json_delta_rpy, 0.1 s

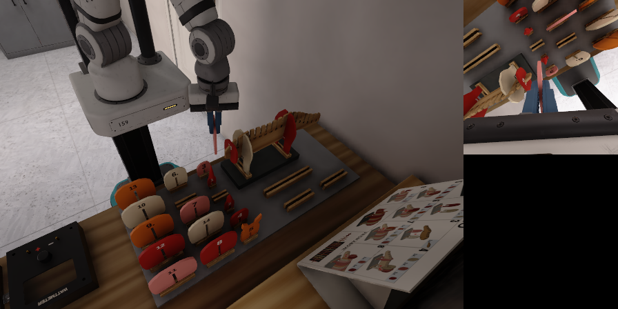R 420 139 1042, 0 0 -100, -45 -89 0, 5. Base. Camera 853 -107 1495, -55 38 -74, 55 84 3

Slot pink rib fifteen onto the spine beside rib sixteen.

{"arm": {"position": {"x": 0.3, "y": 13.1, "z": 3.4}, "rotation": {"roll": -0.1, "pitch": 0.0, "yaw": 3.8}, "grip": 0.00}}
